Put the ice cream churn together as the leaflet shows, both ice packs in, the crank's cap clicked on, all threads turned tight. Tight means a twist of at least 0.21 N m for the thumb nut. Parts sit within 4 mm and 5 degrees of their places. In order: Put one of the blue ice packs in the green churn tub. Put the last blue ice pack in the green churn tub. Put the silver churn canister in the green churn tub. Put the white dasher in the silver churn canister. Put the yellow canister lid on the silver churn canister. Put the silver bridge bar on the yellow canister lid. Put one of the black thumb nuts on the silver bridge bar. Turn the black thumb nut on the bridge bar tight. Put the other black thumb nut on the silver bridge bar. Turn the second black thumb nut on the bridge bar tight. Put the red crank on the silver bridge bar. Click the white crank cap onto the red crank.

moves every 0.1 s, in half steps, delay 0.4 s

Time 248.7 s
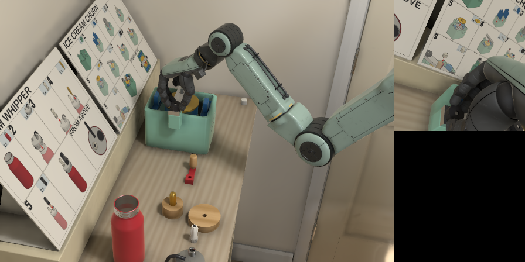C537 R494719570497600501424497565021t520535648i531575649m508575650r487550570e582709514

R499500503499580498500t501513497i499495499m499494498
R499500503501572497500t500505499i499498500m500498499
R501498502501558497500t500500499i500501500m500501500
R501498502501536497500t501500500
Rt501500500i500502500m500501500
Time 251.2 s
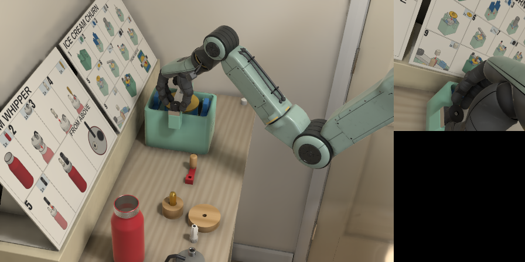C537 R493719570498600502414497551034t519530649i531582650m508583650r487549580e583708518

R500500500497420499500
R501500502497420499500t500502500m500498500
R501498502498420501500t500505500i500496500m500495500
R500498500498422501500t500505500m500495500
R500498500499430498500t500505500m500495500
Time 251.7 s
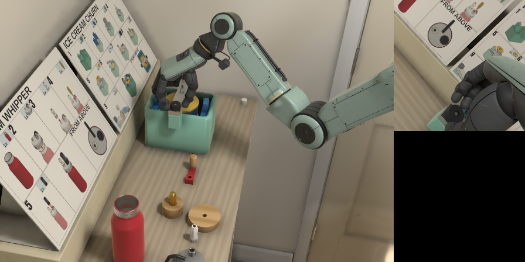C537 R493719570497600501403497477034t519530649i531582650m508583650r487549580e580700531

R500498500499444498500t500499500i500496500
R501498497500484500500t500502499i499500500m500499499
R501498497500528500500t500509497i499497499m500497498r500500497
R502500499500558500500t501517495i499495498m499494497r500500496
R502500499498572501500t502519495i499493498m499492497
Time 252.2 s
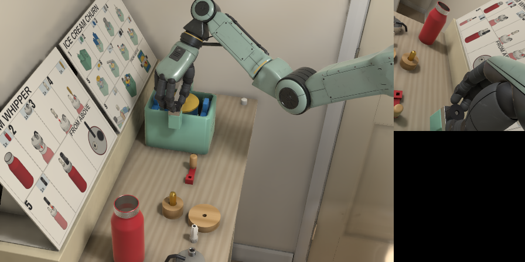C537 R494719570498600498441497419024t520535649i531578650m508577650r487549580e569682543

R501498497498578501500t503517495i499493498r500500496
R499498498500580500500t504516496i499492498
R499498498500580500500r500500497
R499498498500580500500r500501497
R497498499500582500500r500501497
